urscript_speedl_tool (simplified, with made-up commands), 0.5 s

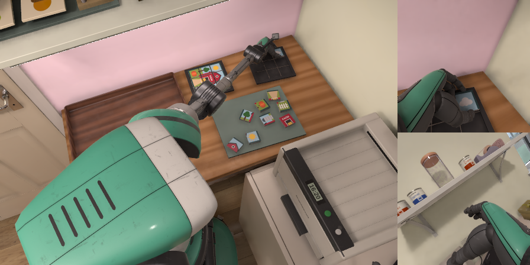R 364 718 47, 57 15 81, 81 -26 -52, 96, tips 15 -12 123, 21 106 124, 4 106 125, -13 107 122, -28 104 102. L 271 1068 1012, 70 70 14, 21 -1 -98, 28, tips 15 -17 125, 16 -74 125, 6 -45 63, -10 -43 56, -22 -42 51. Base. Camera 1096, -6 87 49, 100 7 0

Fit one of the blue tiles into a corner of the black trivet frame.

right: speedl(in_tool([0.000, 0.000, 0.000, 0.00, 0.00, 0.00]), a=5)
right: rq_move(0)
right: set_thumb([0.000, 0.000, 0.000])
right: set_index([0.000, 0.000, 0.000])
right: set_middle([0.000, 0.000, 0.000])
right: set_ring([0.000, 0.000, 0.000])
right: set_little([0.000, 0.000, 0.000])
left: speedl(in_tool([0.010, 0.000, -0.009, 0.00, 0.00, 0.00]), a=5)
left: rq_move(171)
left: set_thumb([-0.002, 0.027, 0.004])
left: set_index([0.000, -0.024, 0.004])
left: set_middle([0.000, 0.000, 0.000])
left: set_ring([0.000, 0.000, 0.000])
left: set_little([0.000, 0.000, 0.000])
set_base([0.000, 0.000, 0.000])
